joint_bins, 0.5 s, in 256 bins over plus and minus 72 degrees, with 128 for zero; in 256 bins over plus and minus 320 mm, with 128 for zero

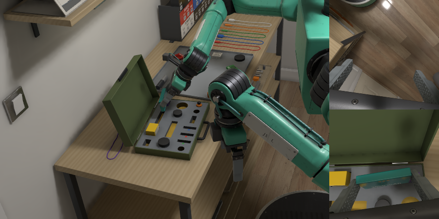R joints 81 35 -99 113 -142 76 88, 625 -110 110, 62 0 -78, 0 -100 0, 91. L joints 109 96 -80 125 106 -115 49, 342 491 343, -1 0 -100, -30 96 0, 110. Torso joints 659. Base. Camera 295 1333 1118, 19 -79 -59, -98 -16 -10

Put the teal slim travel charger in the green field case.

122 117 125 120 114 137 144 188 128 128 128 128 128 129 128 255 129 128 128 128
